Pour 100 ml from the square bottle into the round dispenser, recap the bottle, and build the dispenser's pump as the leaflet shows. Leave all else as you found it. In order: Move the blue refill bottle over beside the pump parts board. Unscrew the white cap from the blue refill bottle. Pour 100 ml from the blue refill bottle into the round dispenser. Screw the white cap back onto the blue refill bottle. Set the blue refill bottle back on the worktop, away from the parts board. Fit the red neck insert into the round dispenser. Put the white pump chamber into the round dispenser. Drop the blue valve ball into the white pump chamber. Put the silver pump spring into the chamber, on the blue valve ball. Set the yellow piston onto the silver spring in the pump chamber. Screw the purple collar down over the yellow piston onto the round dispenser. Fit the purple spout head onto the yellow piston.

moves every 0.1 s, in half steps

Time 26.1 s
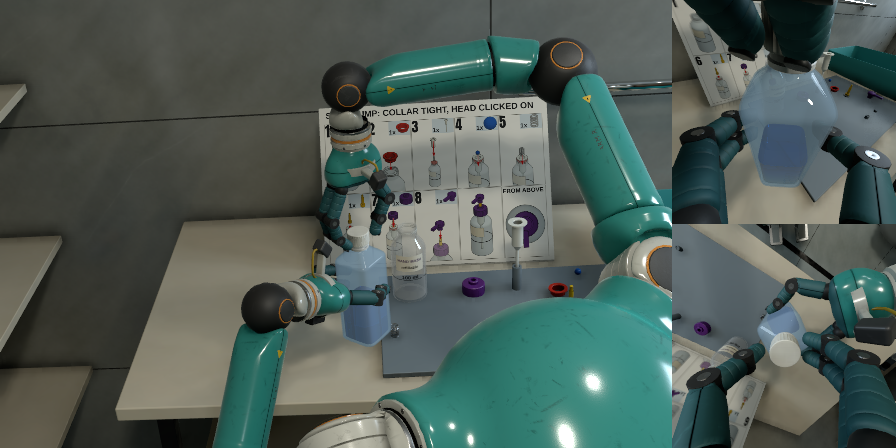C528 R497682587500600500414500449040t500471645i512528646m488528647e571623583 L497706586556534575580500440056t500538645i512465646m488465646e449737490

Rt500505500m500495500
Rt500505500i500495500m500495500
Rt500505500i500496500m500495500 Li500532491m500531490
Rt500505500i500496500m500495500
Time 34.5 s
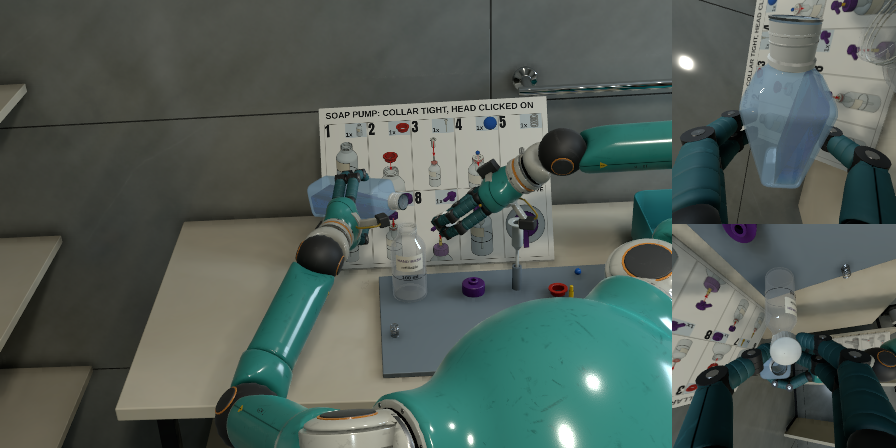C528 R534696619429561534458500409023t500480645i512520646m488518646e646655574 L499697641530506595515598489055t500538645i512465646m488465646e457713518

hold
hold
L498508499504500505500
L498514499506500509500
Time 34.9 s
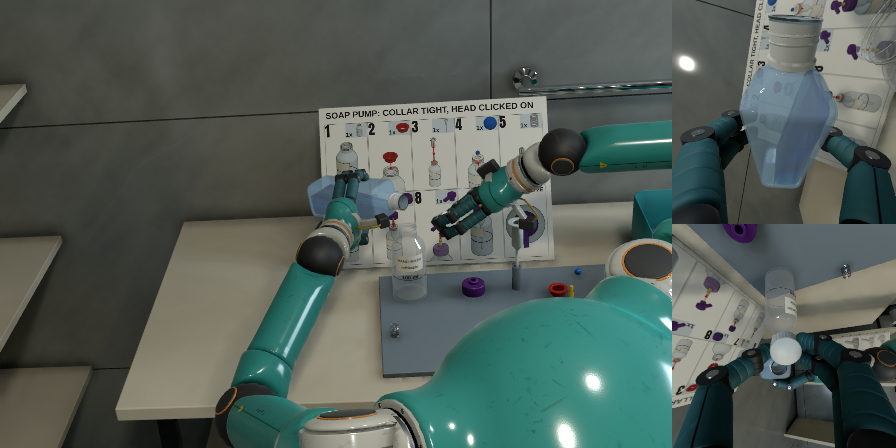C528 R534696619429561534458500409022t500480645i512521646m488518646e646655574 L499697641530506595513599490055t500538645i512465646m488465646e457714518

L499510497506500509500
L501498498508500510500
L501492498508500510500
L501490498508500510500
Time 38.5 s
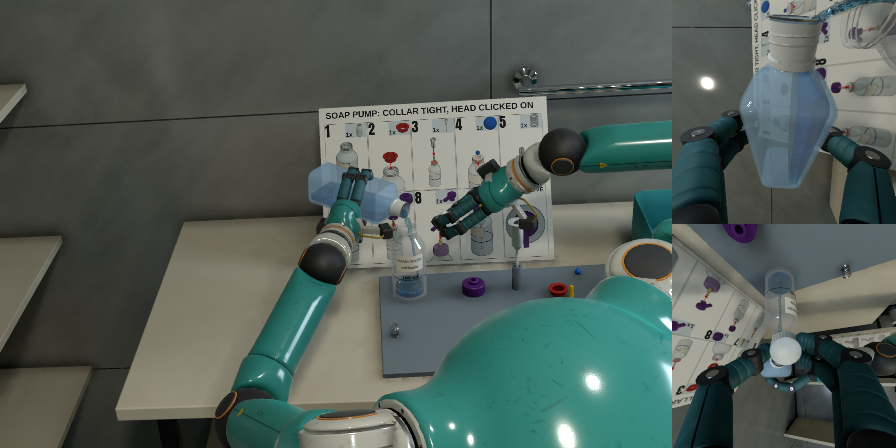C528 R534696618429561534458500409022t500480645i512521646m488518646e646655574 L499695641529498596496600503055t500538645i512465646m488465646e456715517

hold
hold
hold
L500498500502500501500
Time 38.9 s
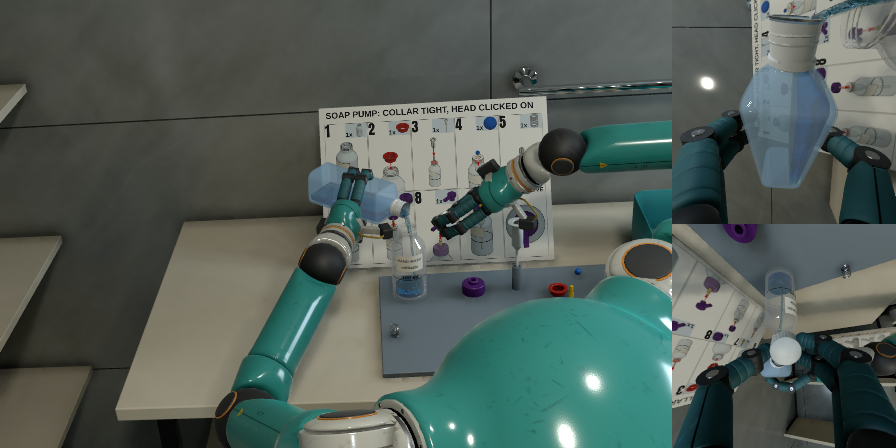C528 R534696618429561534458500409022t500480645i512521646m488518646e646655574 L499695641529498596496600503055t500538645i512465646m488465646e456715517

hold
hold
hold
hold
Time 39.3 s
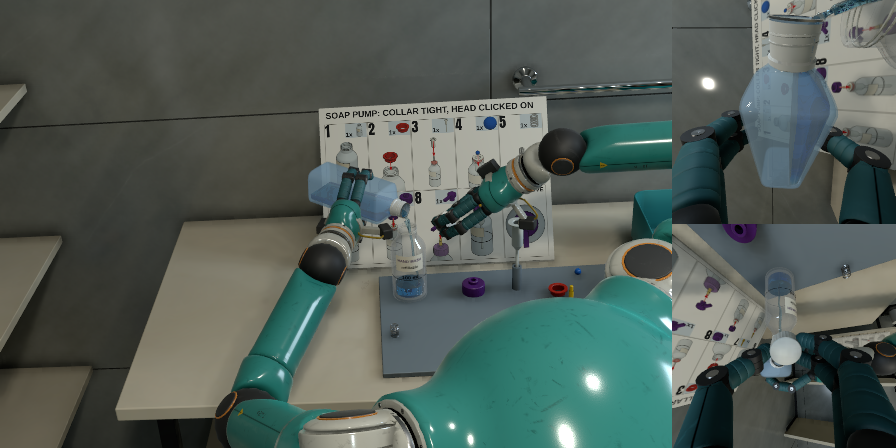C528 R534696618429561534458500409022t500480645i512521646m488518646e646655574 L499695641529498596496600504055t500538645i512465646m488465646e456715517

hold
hold
hold
hold
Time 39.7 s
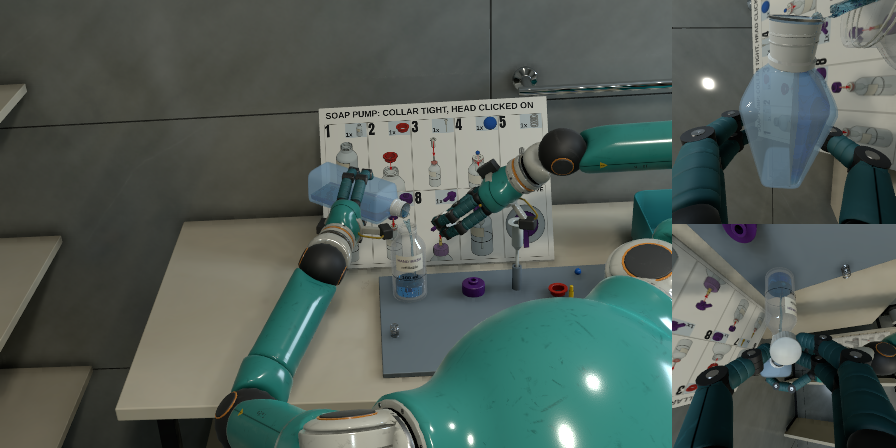C528 R534696618429561534458500409022t500480645i512521646m488518646e646655574 L499695641529498596496600504055t500538645i512465646m488465646e456715517

hold
hold
hold
hold
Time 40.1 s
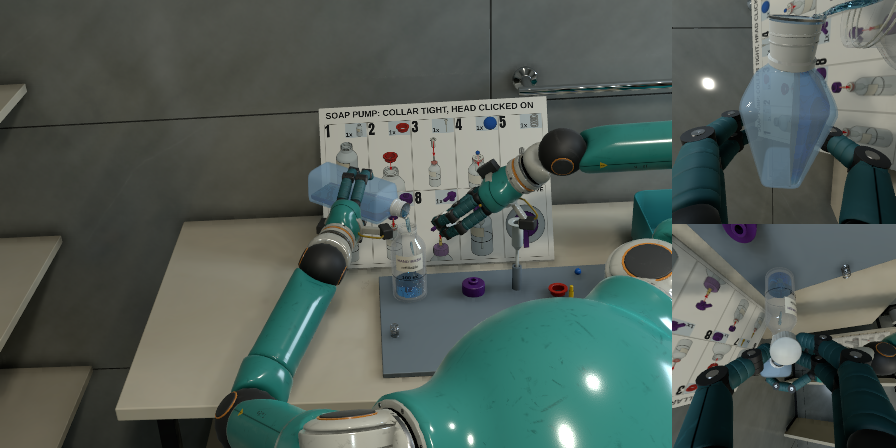C528 R534696618429561534458500409022t500480645i512521646m488518646e646655574 L499695641529498596496600504055t500538645i512465646m488465646e456715517

hold
L501498498
L501496498501500503500
hold
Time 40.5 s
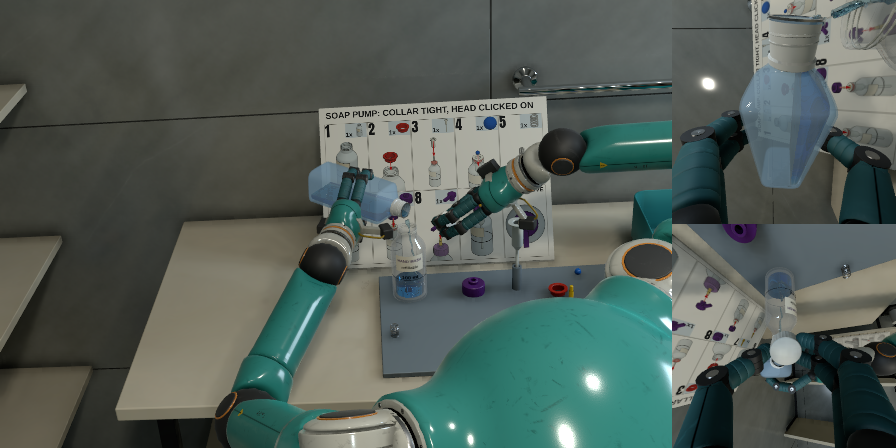C528 R534696618429561534458500409022t500480645i512521646m488518646e646655574 L499695640529498596495600504055t500538645i512465646m488465646e456715517

L500498500502500501500
hold
hold
L500498500
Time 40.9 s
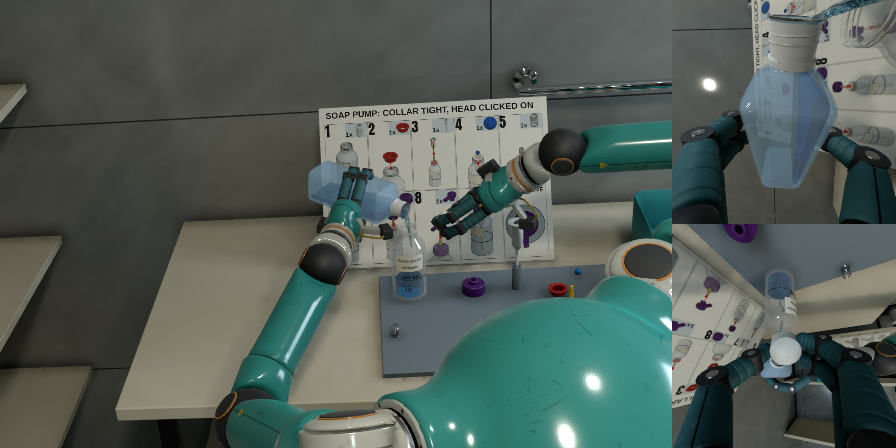C528 R534696618429561534458500409022t500480645i512521646m488518646e646655574 L499695641529498596494600504055t500538645i512465646m488465646e456715517

Rt500528487i500473488
hold
hold
L500498500501500503500
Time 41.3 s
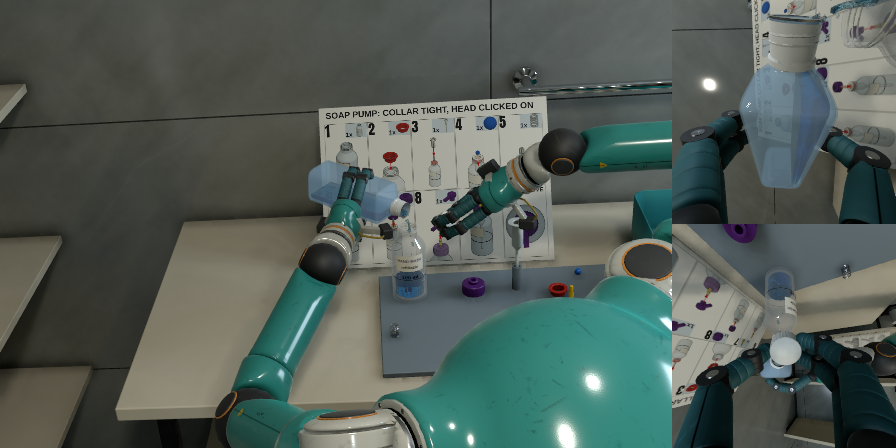C528 R534696618429561534458500409023t500480645i512521646m488518646e646655574 L499694641529498596494600504055t500538645i512465646m488465646e456715517

L500496500
L501496498502500501500
L501498498502500501500
hold
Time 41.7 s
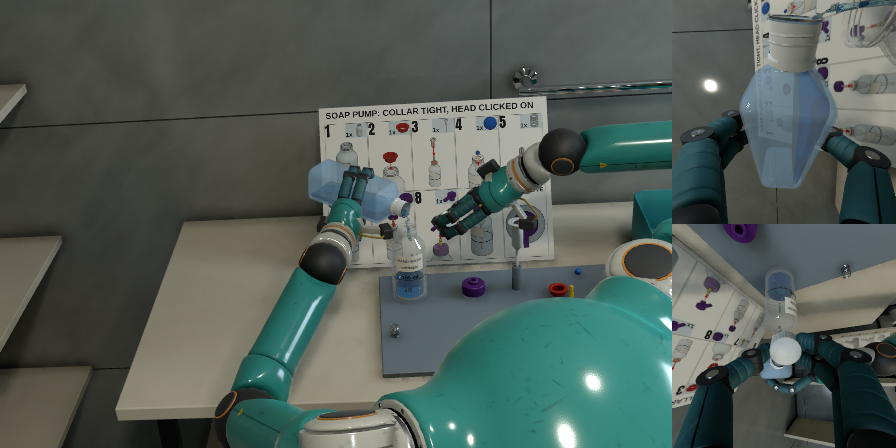C528 R534696618429561534458500409023t500480645i512521646m488518646e646655574 L500694640529497596493600505055t500538645i512465646m488465646e456714517

hold
hold
hold
hold
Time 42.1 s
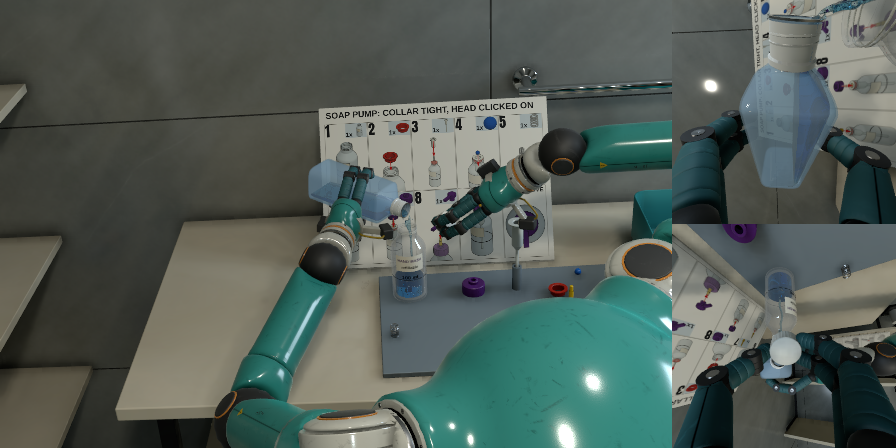C528 R534696618429561534458500409023t500480645i512521646m488518646e646655574 L500694640529497596493600505055t500538645i512465646m488465646e456714517

hold
L500498500502500501500
hold
hold
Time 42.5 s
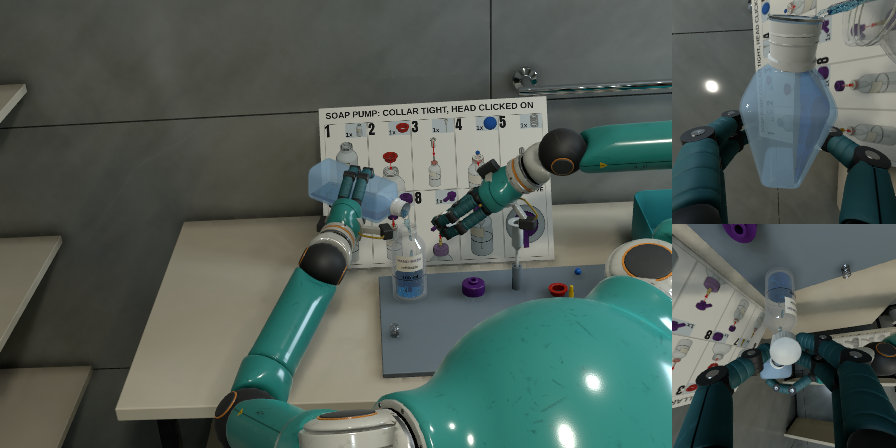C528 R534696618429561534458500409023t500480645i512521646m488518646e646655574 L499694640530497595492600506055t500538645i512465646m488465646e456715517

hold
hold
hold
hold
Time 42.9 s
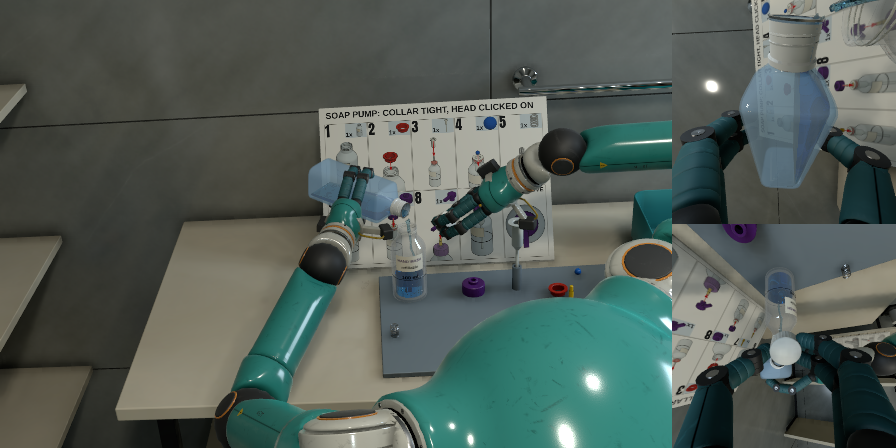C528 R534696618429561534458500409023t500480645i512521646m488518646e646655574 L499694640529497595492600506055t500538645i512465646m488465646e456715517

hold
hold
L500506500495500494500
L497512501490500486500
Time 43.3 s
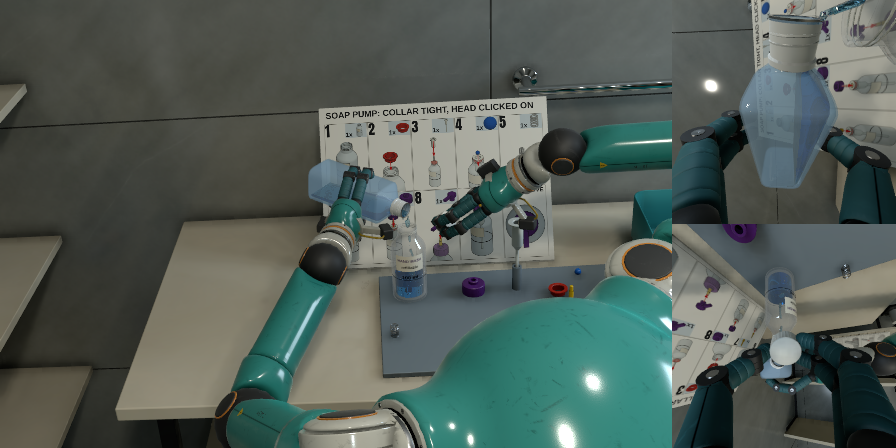C528 R534696618429561534458500409023t500480645i512521646m488518646e646655574 L499695641529498596494600504055t500538645i512465646m488465646e456715517

L497514501487500484500
L499514502487500484500e507504500
L499514502488500482500
L496512502488500485500
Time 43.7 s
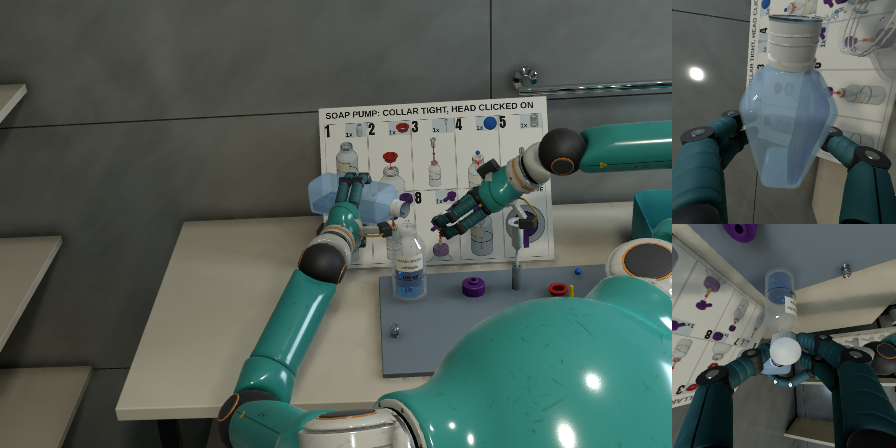C528 R534696618429561534458500409023t500480645i512521646m488518646e646655574 L499698641530503595507600495055t500538645i512465646m488465646e458715517

L496508502492500490500
hold
L501498498500500500500
hold
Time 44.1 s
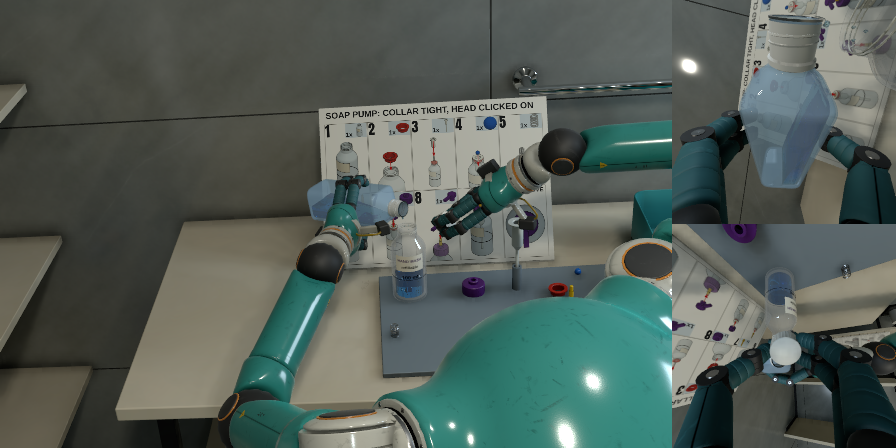C528 R534696618429561534458500409023t500480645i512521646m488518646e646655574 L499699641530505595512599491055t500538645i512465646m488465646e457715517

hold
hold
L500500500
hold
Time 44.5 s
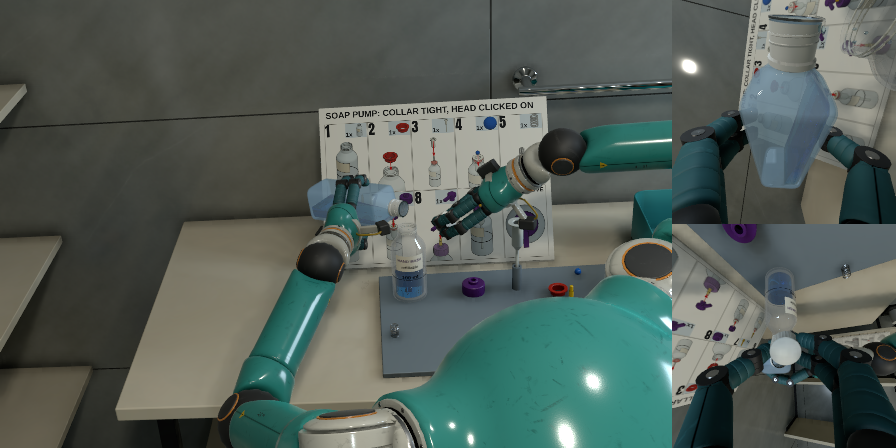C528 R534696618429561534458500409023t500480645i512521646m488518646e646655574 L499699641530505595512599491055t500538645i512465646m488465646e457715517

hold
hold
hold
hold
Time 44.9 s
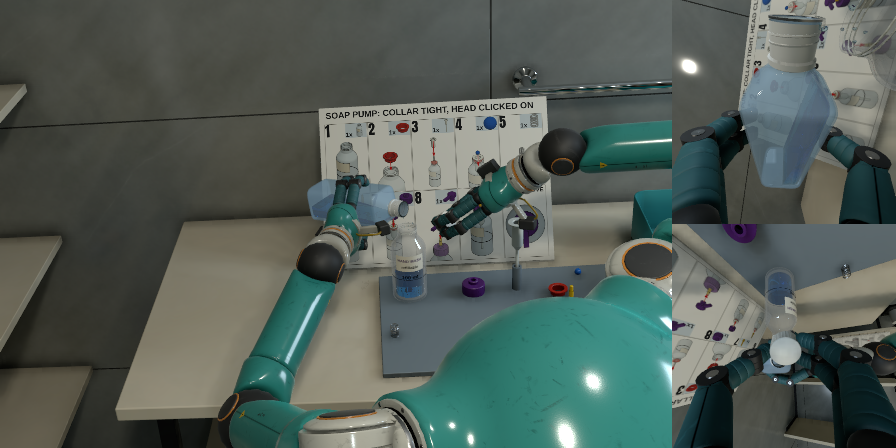C528 R534696618429561534458500409023t500480645i512521646m488518646e646655574 L499699641530505595512599491055t500538645i512465646m488465646e457715517

hold
hold
hold
hold
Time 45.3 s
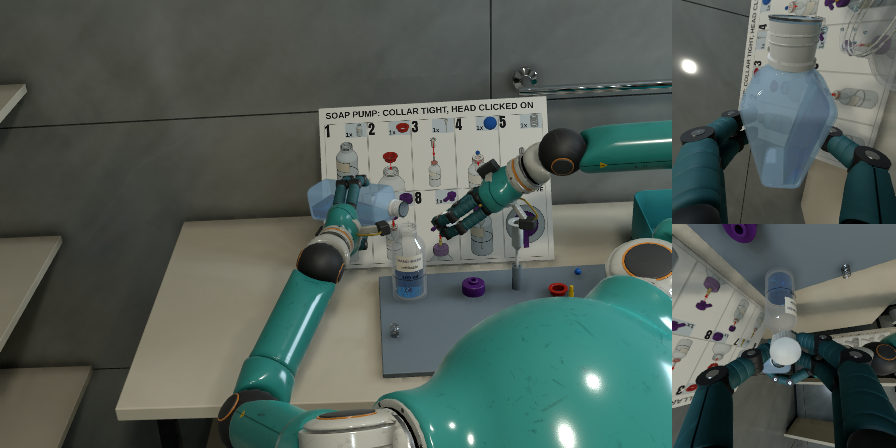C528 R534696618429561534458500409023t500480645i512521646m488518646e646655574 L499699641530505595512599491055t500538645i512465646m488465646e457715517

hold
hold
hold
hold
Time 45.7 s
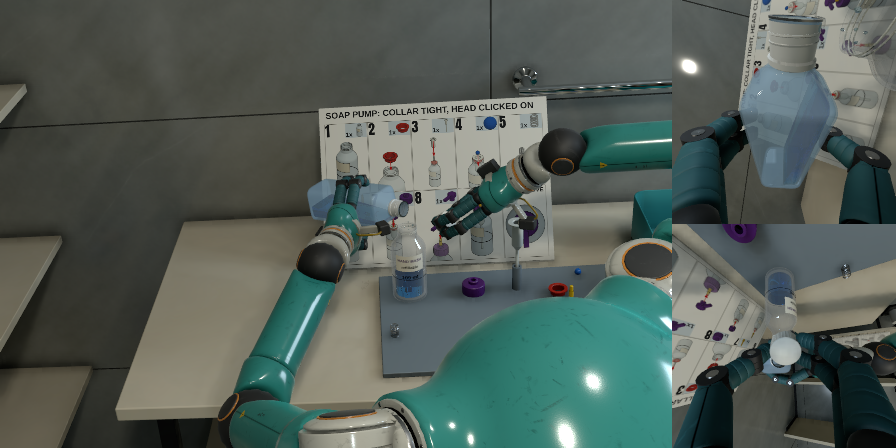C528 R534696618429561534458500409023t500480645i512521646m488518646e646655574 L499699641530505595512599491055t500538645i512465646m488465646e457715517

L499500502
L498504503495500494500
L496510502488500485500
L496516502482500476500
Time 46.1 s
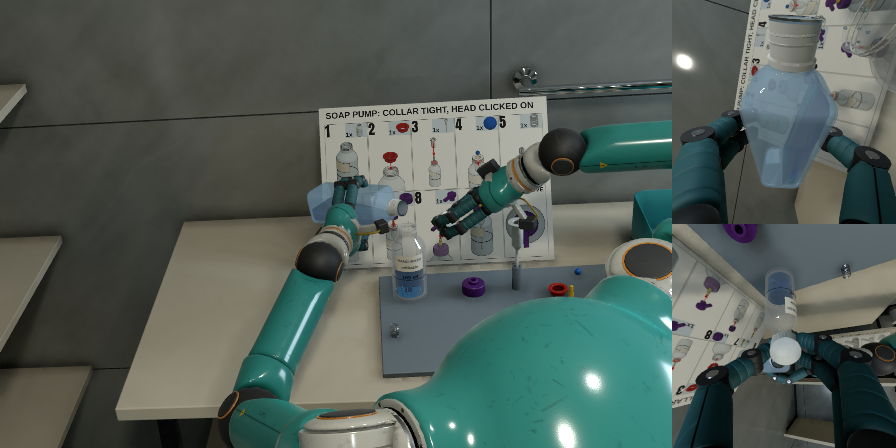C528 R534696618429561534458500409023t500480645i512521646m488518646e646655574 L498700641530507595517598487055t500538645i512465646m488465646e457715517

L497518498477500470500
L499508477476500467500
R498498499501498498500 L497498454475500469500
R485488487507492490500 L496492435475500469500
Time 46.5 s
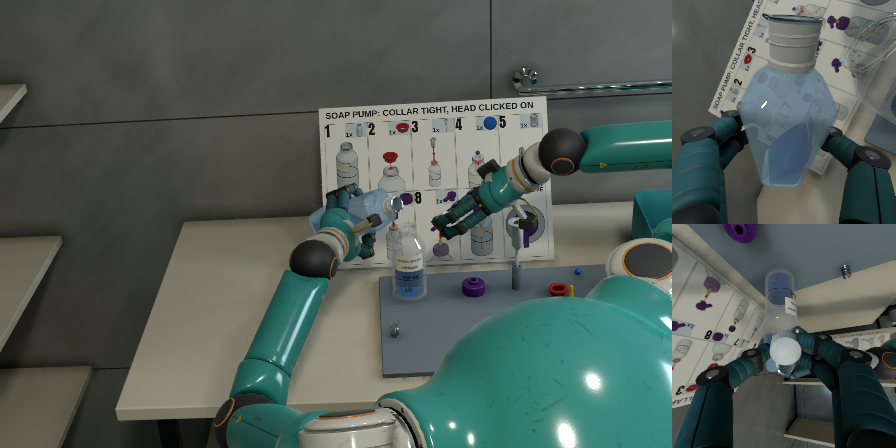C528 R534696618429562533458501409023t500480645i512521646m488518646e646655575 L498703637533517593539587470055t500538645i512465646m488465646e456717515

R469474474515482481500 L497490426475498466500
R454460461525468466500 L496494427475498466500e488534468
R442450453533454455500 L499498434475500466500e490530472
R437444450536440447500 L498504438473500465500e491524474
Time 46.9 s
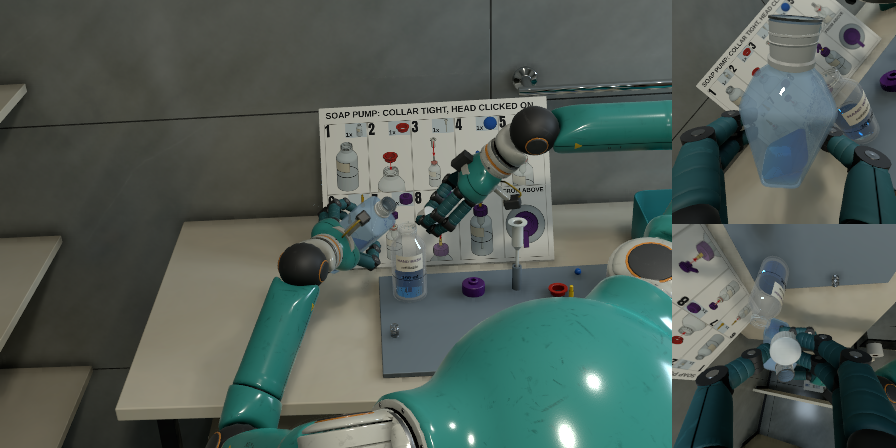C528 R525689610437572529483524404023t500480645i512521646m488518646e635651584 L497702621538526589560567455055t500538645i512465646m488465646e452724508

R437442450537432443500 L499506441473500465500e491522474
R441444452533426445500e380442537 L498506443475500466500e494522474
R444448455529420447500 L499508441475500466500
R446452458525418449500 L498508438475500466500
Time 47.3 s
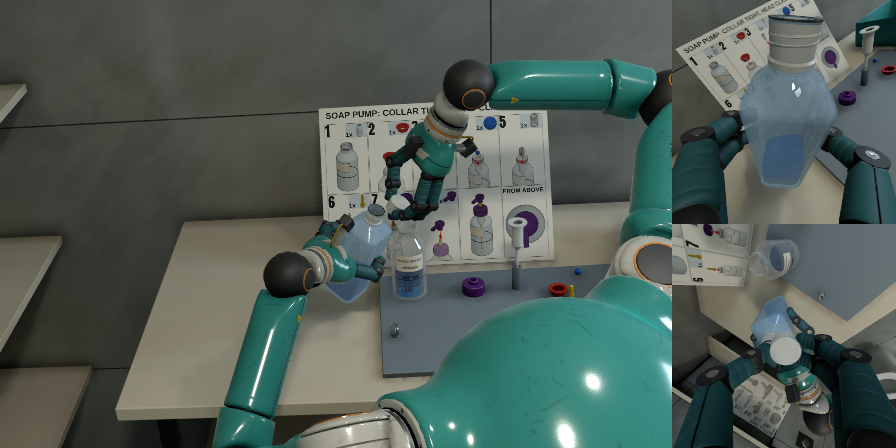C528 R512676599458589519548540422022t500480645i512521646m488518646e609640592 L497703608545532583574538445055t500538645i512465646m488465646e451729502

R448456460518416452500 L498510436474500468500
R449462461511412455500 L498510431474500468500
R453470463506410456500e384474486 L500508430477500470500
R460482470503414461500e391482482 L498506438484500477500
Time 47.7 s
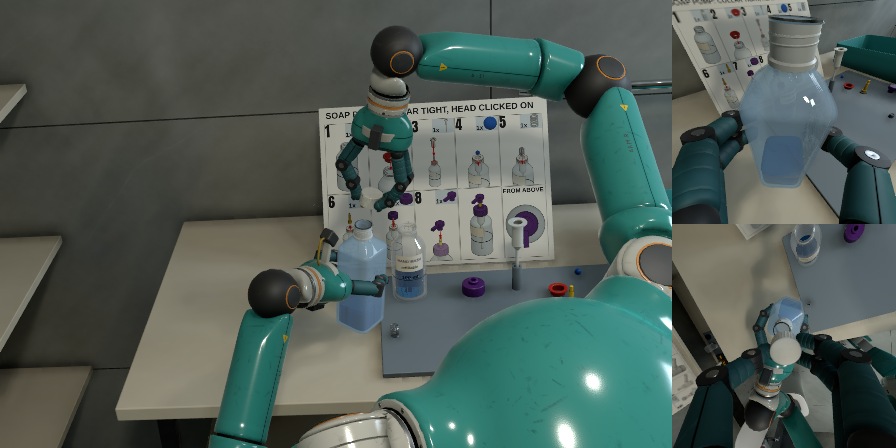C528 R502669591479597509592523467022t500480645i512520646m488518646e582633592 L497706594553535577580511441055t500538645i512465646m488465646e449734494

R465492476498420467500e408496483 L498504453488500485500
R478510485494440477500 L501502474
R490522493496462485500
R498516499497482493500
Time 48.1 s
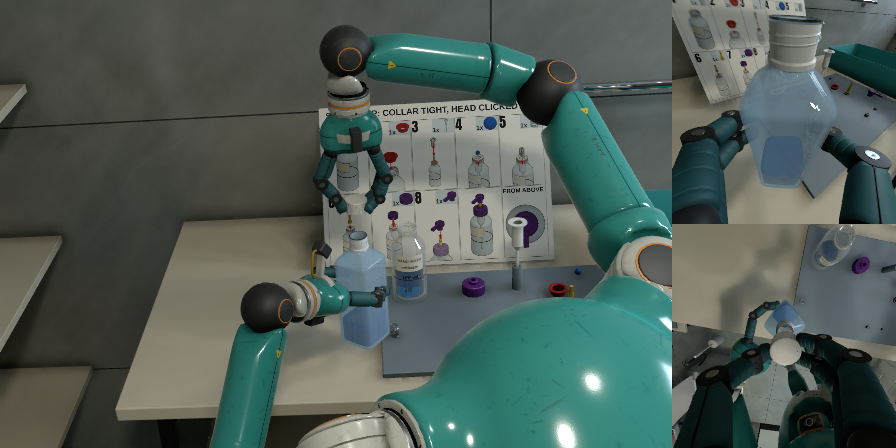C528 R496670586500600500598500520022t500480645i512520646m488518646e568634589 L497706586556536575580499440055t500538645i512465646m488465646e448737490

hold
R500500500
hold
hold
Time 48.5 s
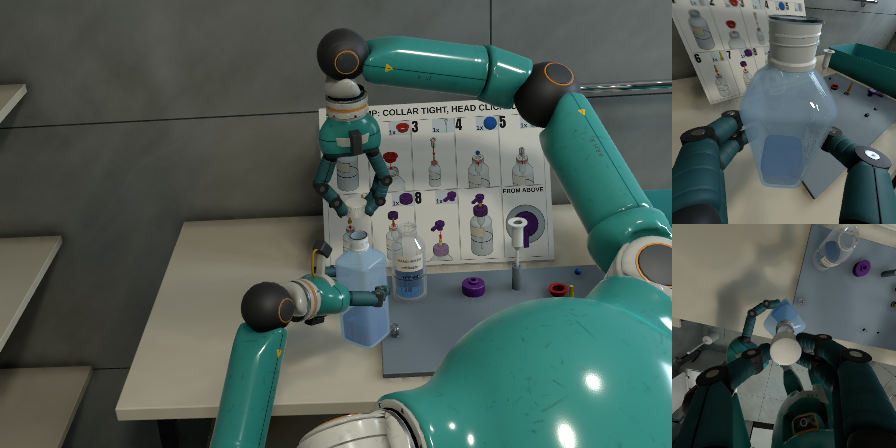C528 R496670586500600500597500523022t500480645i512520646m488518646e567634589 L497706586556536575580500440055t500538645i512465646m488465646e448737490

hold
hold
hold
R500502500
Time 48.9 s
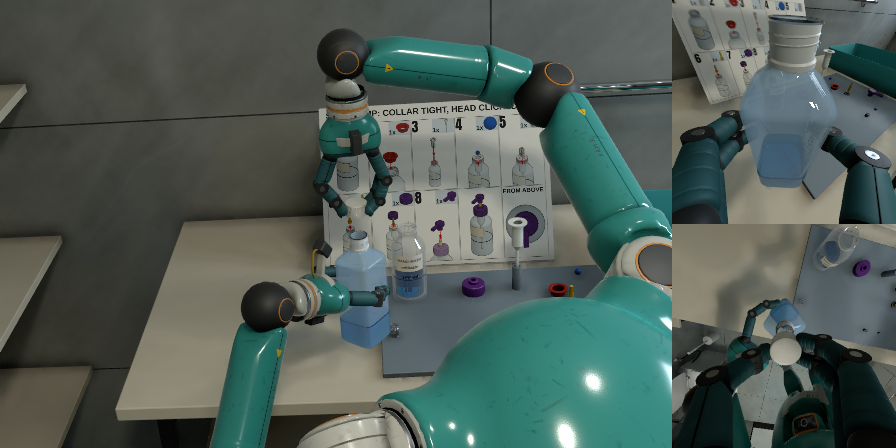C528 R496670586500600500597500522022t500480645i512520646m488518646e567634589 L497706586556536575580500440055t500538645i512465646m488465646e448737490

R500506500
R500510500
R500512500
R503512499
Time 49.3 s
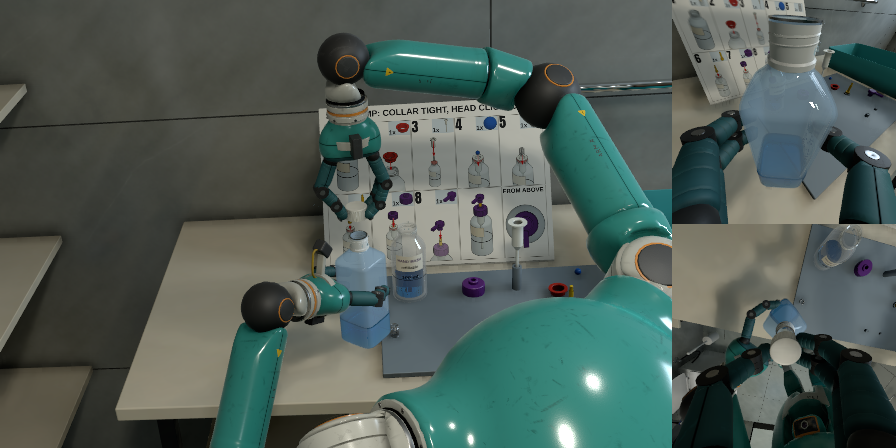C528 R496672586500600500597500522022t500480645i512520646m488518646e567635590 L497706586556536575580500440055t500538645i512465646m488465646e448737490

R503510499
R500510500
R500512500
R500512500
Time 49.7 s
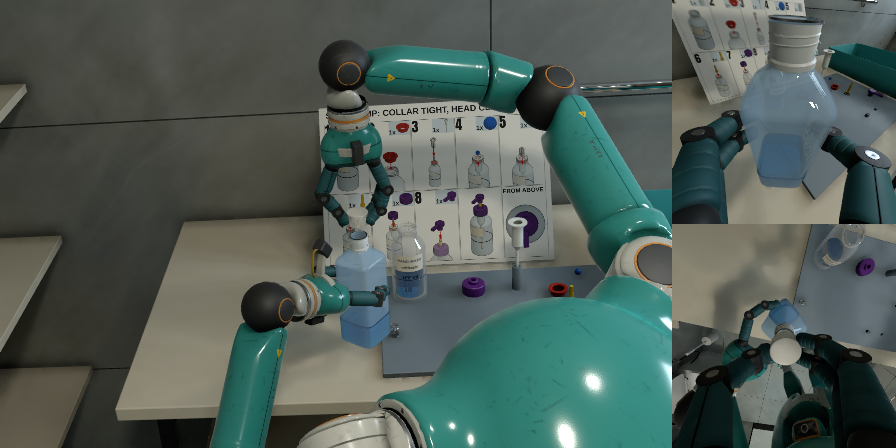C528 R497675586500600500597500522022t500480645i512520646m488518646e568636591 L497706586556536575580500440055t500538645i512465646m488465646e448737490

R500510500
R500510500
R500512500
R500512500
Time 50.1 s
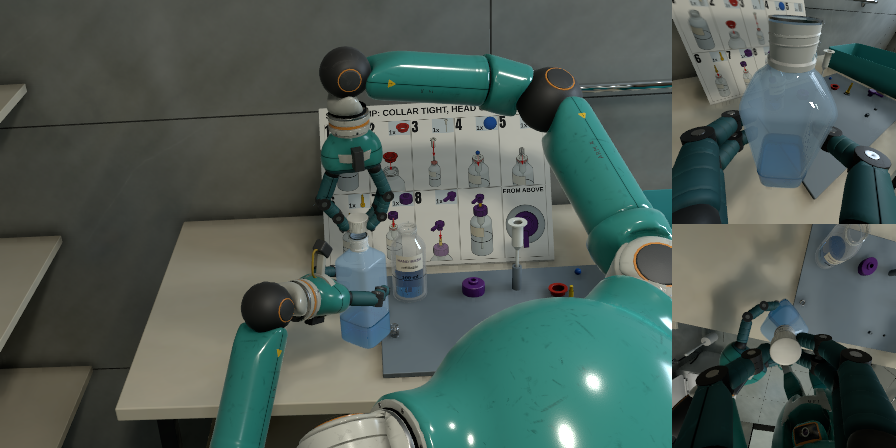C528 R497677586500600500597500522022t500480645i512520646m488518646e568637591 L497706586556536575580500440055t500538645i512465646m488465646e448737490

R500510500
R500510500
R500512500
R500512500
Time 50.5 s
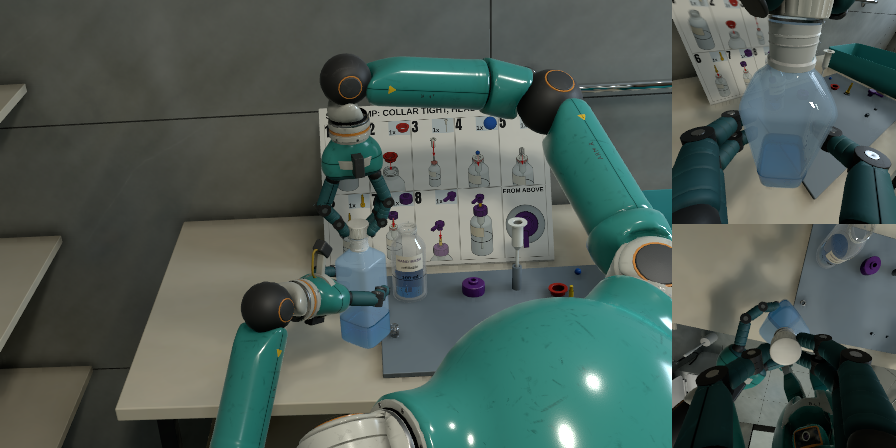C528 R496680587500600500597500522022t500480645i512520646m488518646e569638592 L497706586556536575580500440055t500538645i512465646m488465646e448737490

R501510498
R501510498
R500510500
R500508500
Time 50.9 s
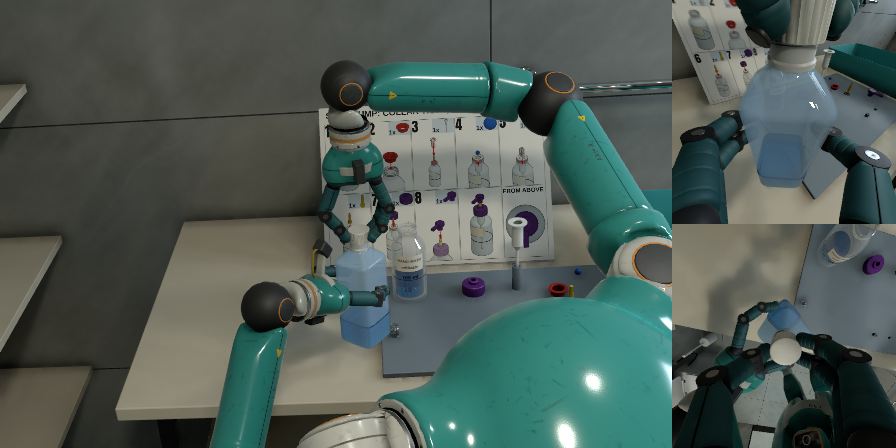C528 R497682586500600500597500522022t500480645i512520646m488518646e569639593 L497706586556536575580500440055t500538645i512465646m488465646e448737490

hold
R500500500
hold
hold
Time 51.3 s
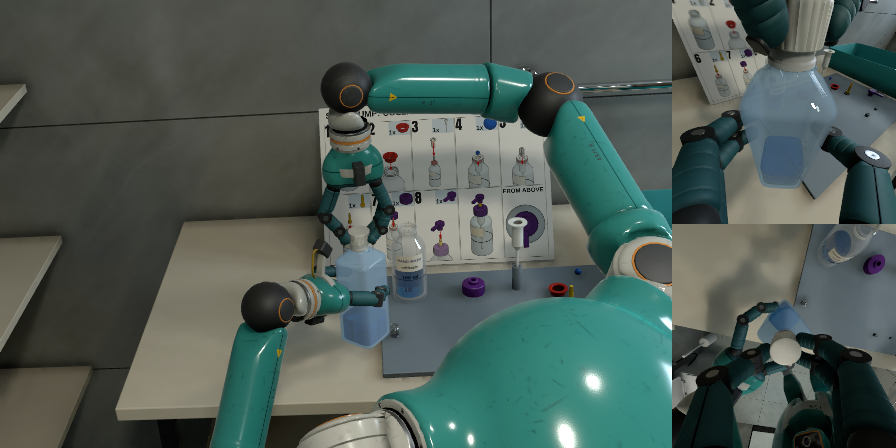C528 R497682586500600500597500522023t500480645i512520646m488518646e569639593 L497706586556536575580500440055t500538645i512465646m488465646e448737490

hold
R500500500500522500500
R500500500502550501500
R500500500502578501500e506482492
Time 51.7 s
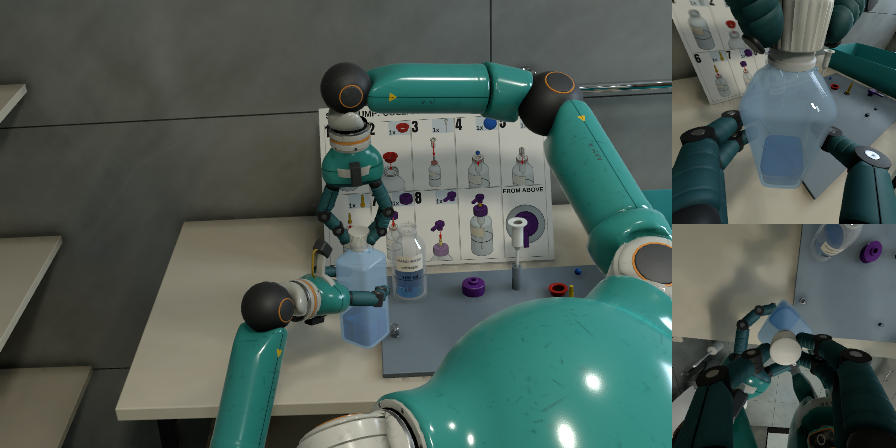C528 R496682586500600500600500505023t500480645i512520646m488518646e569639593 L497706586556536575580500440055t500538645i512465646m488465646e448737490

R502500501500598500500
R502500501500606500500
R502500501500608500500
R502500501502608501500e505478489
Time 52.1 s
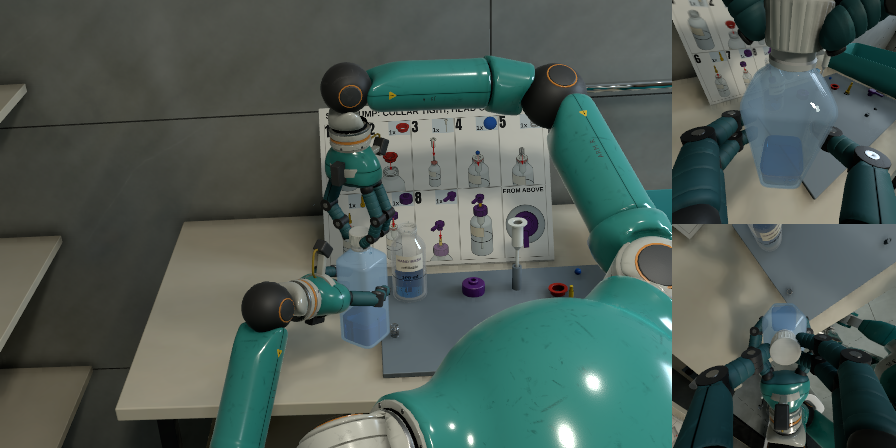C528 R497682587500600500575500434023t500480645i512520646m488518646e570635591 L497706586556536575580500440055t500538645i512466646m488465646e448737490

R500502500502608501500
R501502498500608500500
R503502499500610500500
R503500499500610500500e505478486
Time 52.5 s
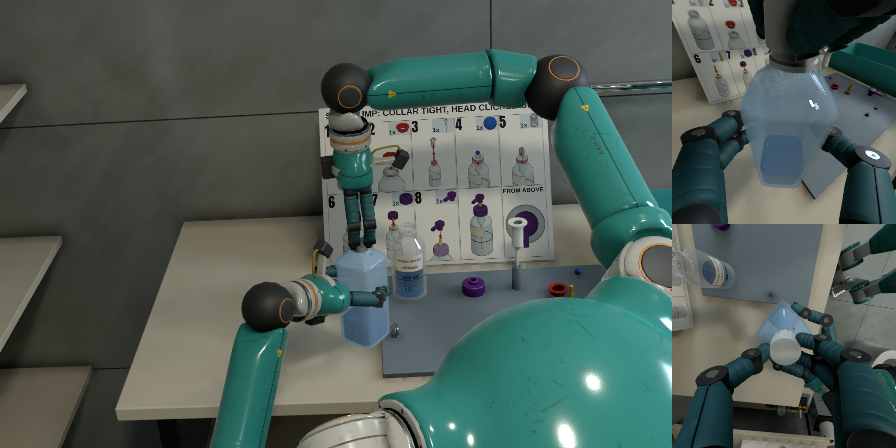C528 R497683587500600500502500400023t500479645i512520646m488518646e571631588 L497706586556536575580500440055t500538645i512466646m488465646e448737490

R503500499502608501500
R502500497502608501500
R502500497500604500500
R501502498500586500500
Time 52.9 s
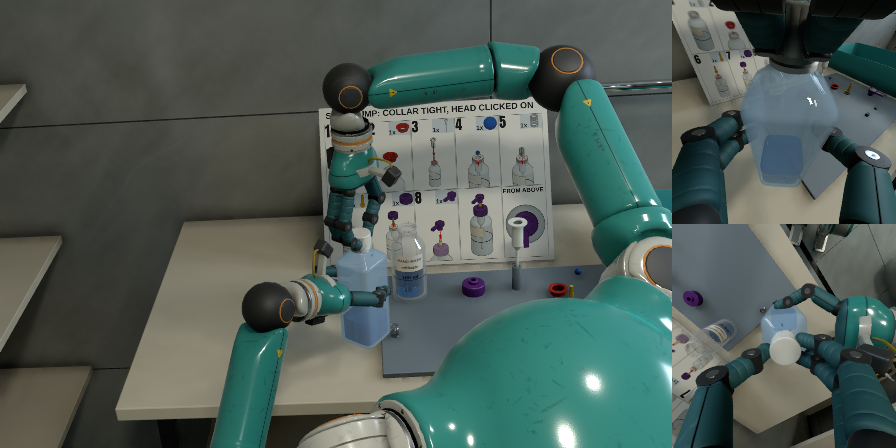C528 R497683587500600500429500429023t500480645i512520646m488518646e571626586 L497706586556536575580501440055t500538645i512466646m488465646e448737490

R501502498500562500500
R501500498500532500500
hold
hold
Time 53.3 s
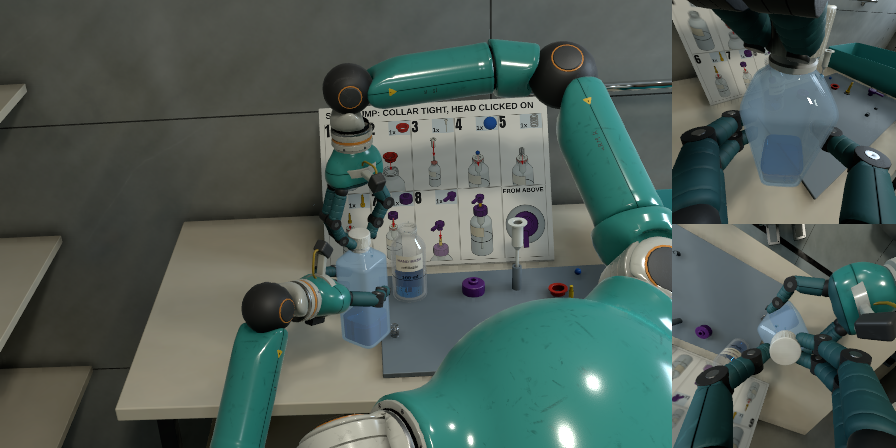C528 R497683587500600500412500453023t500480645i512520646m488518646e571625585 L497706586556536575580500440055t500538645i512466646m488465646e448737490

hold
Rt500525488i500476489m500481492
Rt500512496i500489496m500491497
Rt500499500i500500501m500501500
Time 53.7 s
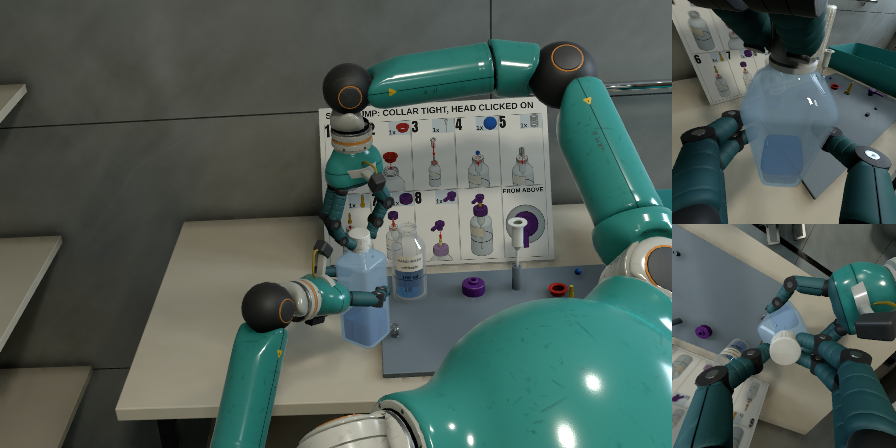C528 R497683587500600500412500453023t500479645i512520646m488518646e571625585 L497706586556536575580500440055t500538645i512466646m488465646e448737490

Rt500498500i500502500m500502500
Rt500497500i500503500m500502500
Rt500497500i500503500m500503500
Rt500494500i500507500m500507500
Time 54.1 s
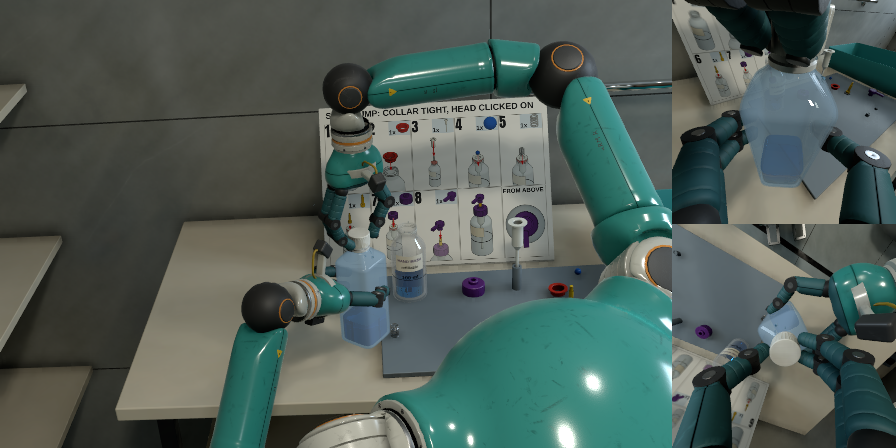C528 R497683587500600500412500452030t500476645i512523646m488522646e571625585 L497706586556536575580500440055t500538645i512465646m488465646e448737490

R500500500500500500500i500505500m500508500
R500500500m500506500
Rm500502500
hold
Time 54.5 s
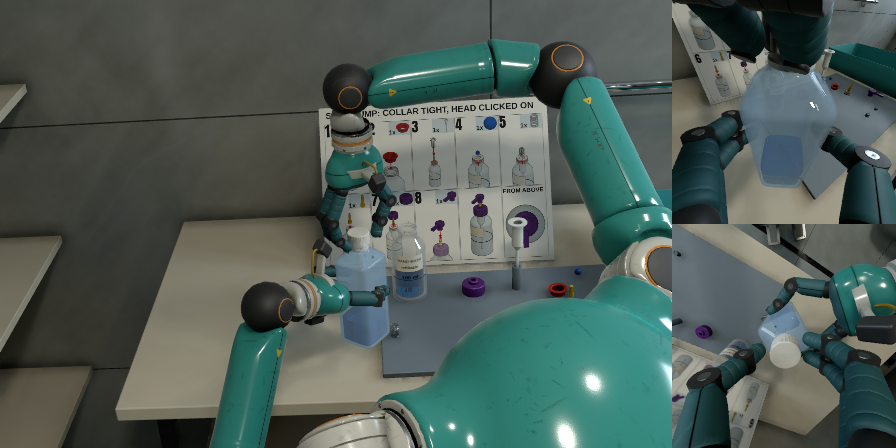C528 R497683587500600500412500452041t500471645i512528646m488529647e571625585 L497706586556536575580500440055t500538645i512465646m488465646e448737490

R500500500500484500500e497496498
R500500500500460500500
R500500500500432500500
R500500500498408499500
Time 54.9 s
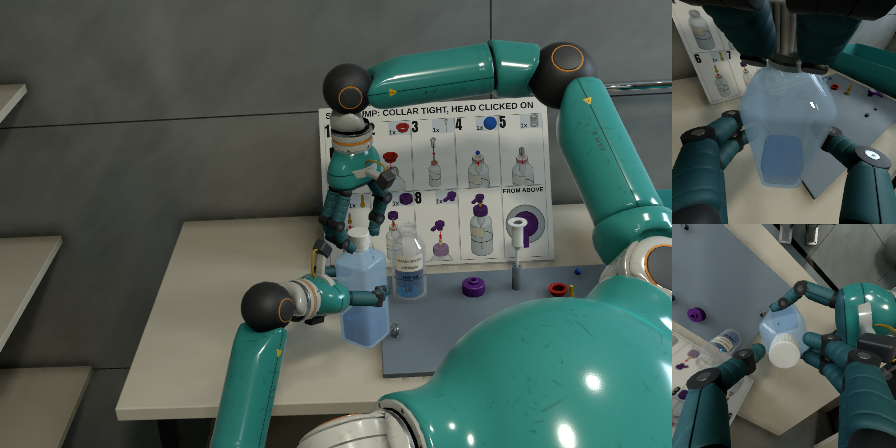C528 R497683587500600500429500429041t500471645i512528646m488529647e571626585 L497706586556536575580500440055t500538645i512465646m488465646e448737490

R500500500498396499500
R499500502500392500500
R498500499500392500500e498516511
R498500499500392500500
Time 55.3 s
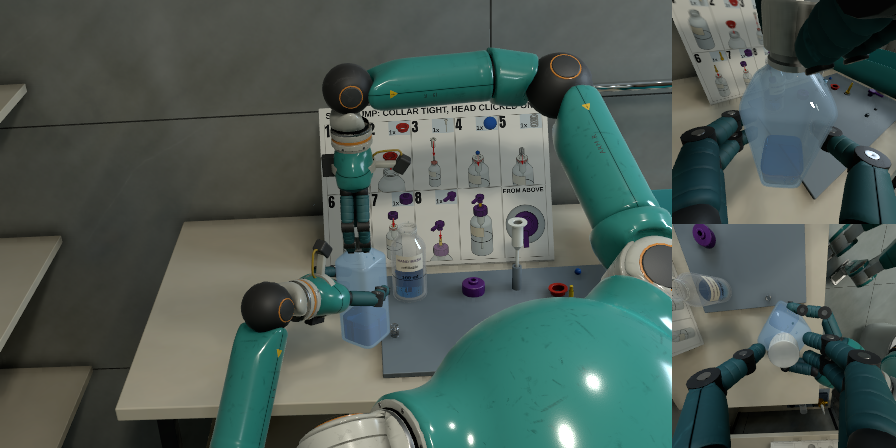C528 R497683587500600500502500400041t500471645i512528646m488529647e571631589 L497706586556536575580500440055t500538645i512465646m488465646e448737490

R498500499500390500500
R500500500500390500500
R500498500501392498500e496514507
R498500499500392500500
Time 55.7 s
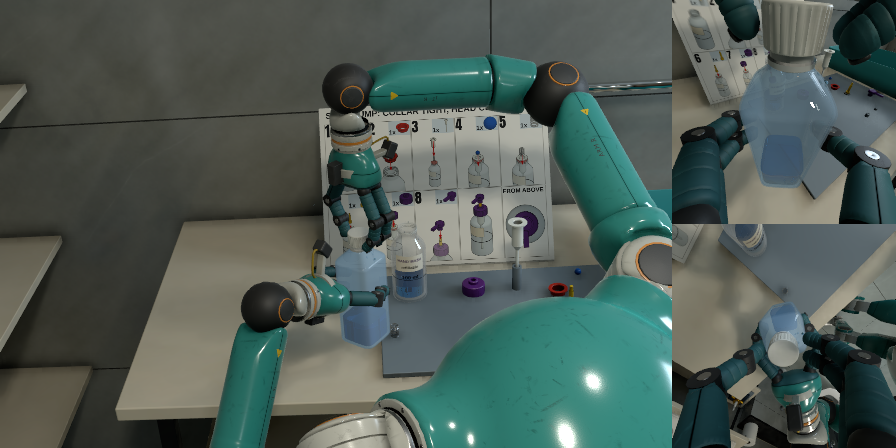C528 R497683587500600500575500433041t500471645i512528646m488529647e570635591 L497706586556536575580500440055t500538645i512465646m488465646e448737490

R498500499498392499500
R500500500498392499500
R501500498500392500500e497512505
R501500498500392500500
